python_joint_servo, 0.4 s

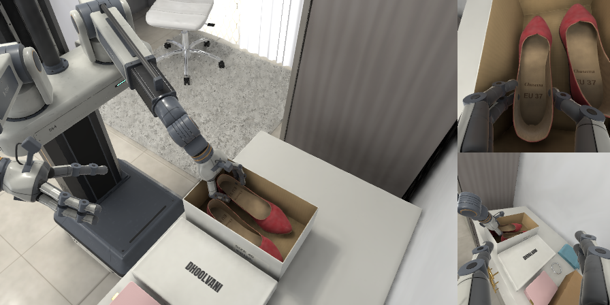R joints 37 103 31 64 -83 -4, 574 -289 357, 70 59 -40, 71 -62 33, 126, tips 0 -75 146, 12 74 147, -12 74 147. L joints -20 81 113 -24 -58 115, 666 33 67, 50 19 -85, 0 -98 -21, 46, tips 0 32 145, 12 -33 146, -12 -30 146. Torso joints 665. Camera 1001 -446 891, -39 54 -75, 81 59 0
right.servo_j([0.640, 1.795, 0.031, 1.121, -1.457, -0.076])
right.gripper.move(0.126)
right.move_thumb(0.000, -0.075, 0.146)
right.move_index(0.012, 0.074, 0.147)
right.move_middle(-0.012, 0.074, 0.147)
left.servo_j([-0.353, 1.421, 0.113, -0.417, -1.020, 2.015])
left.gripper.move(0.046)
left.move_thumb(0.000, 0.032, 0.145)
left.move_index(0.012, -0.033, 0.146)
left.move_middle(-0.012, -0.030, 0.146)
torso.move(0.665)

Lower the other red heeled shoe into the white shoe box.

left.servo_j([-0.353, 1.418, 0.112, -0.420, -1.016, 2.018])
left.gripper.move(0.033)
left.move_thumb(0.000, 0.028, 0.144)
left.move_index(0.012, -0.030, 0.146)
left.move_middle(-0.012, -0.028, 0.146)
